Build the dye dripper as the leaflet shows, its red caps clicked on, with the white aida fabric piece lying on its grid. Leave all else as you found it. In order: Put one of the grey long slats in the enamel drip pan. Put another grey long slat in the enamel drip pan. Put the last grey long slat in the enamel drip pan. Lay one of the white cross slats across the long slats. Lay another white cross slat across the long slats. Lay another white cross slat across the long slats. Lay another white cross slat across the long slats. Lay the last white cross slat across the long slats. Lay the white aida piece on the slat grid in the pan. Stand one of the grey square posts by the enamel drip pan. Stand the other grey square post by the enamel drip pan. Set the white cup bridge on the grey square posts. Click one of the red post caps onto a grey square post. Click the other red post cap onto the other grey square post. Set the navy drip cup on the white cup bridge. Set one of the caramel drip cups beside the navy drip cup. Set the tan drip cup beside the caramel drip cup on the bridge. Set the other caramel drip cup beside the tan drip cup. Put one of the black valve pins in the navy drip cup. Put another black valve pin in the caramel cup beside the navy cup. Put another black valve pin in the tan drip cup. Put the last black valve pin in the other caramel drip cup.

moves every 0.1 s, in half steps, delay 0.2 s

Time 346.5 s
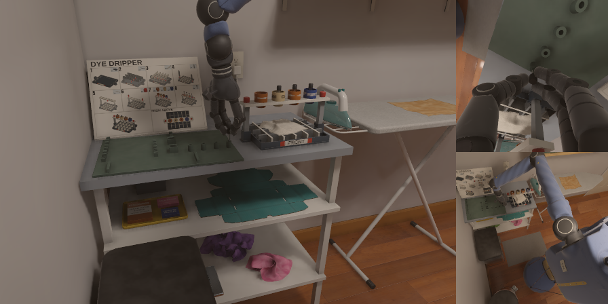C523 R500581492512598515430497571005t500484677i515512679m485510678e575427486

Rt500506497i500495498m500496498
Rt500506498
hold
R504486498m500496499
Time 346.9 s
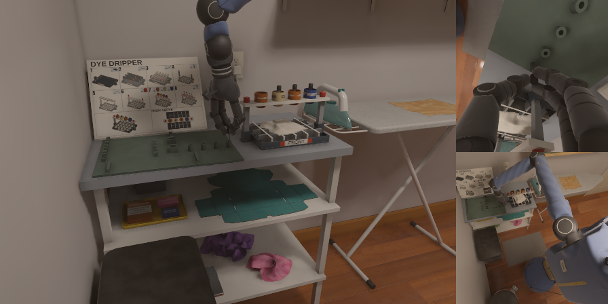C523 R500581492512598515430497571002t500486676i515511678m485510677e575427486

R504474500
R504460500
R506446500e520496505
R514430507e537492508
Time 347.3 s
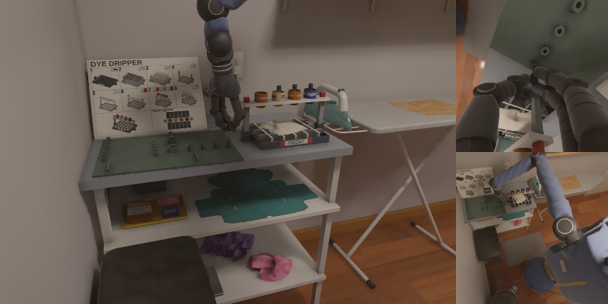C523 R500578492512598515430497571002t500486676i515511678m485510678e576426486

R521418515500498500500t500507497i500494498m500495498
R525412519500498498500
R529410520t500508496i500493497m500494497
R531408522
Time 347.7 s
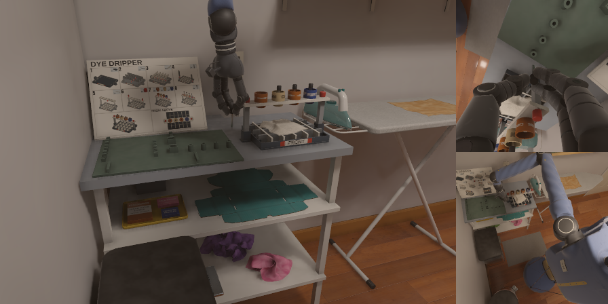C523 R503563495511598515429497570002t500486676i515511678m485510678e586423488

R533410524500498498500e548480503
R542418532t500508497m500494498e554484503
R552432539500498498500
R561452547500498498500
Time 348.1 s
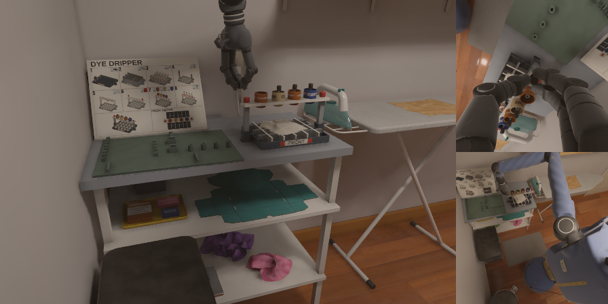C523 R509544500511598515428497570001t500487675i515511677m485510677e598417489

R563474548502496498500t500507498i500494498m500495498
R554498541t500506498i500495498e530474496
R542512532500498500500t500505498m500496498e508466494
R527518520
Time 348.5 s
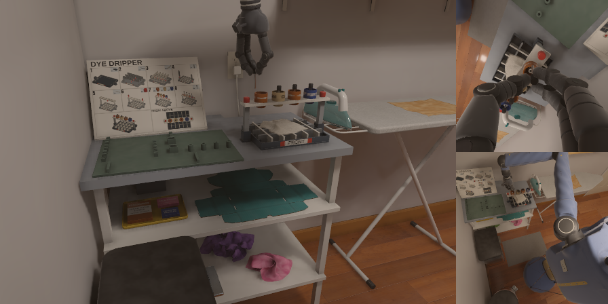C523 R522536510512598516427497568001t500486676i515511677m485510678e612411489

R517516511t500506497m500495498
R506508502
hold
hold
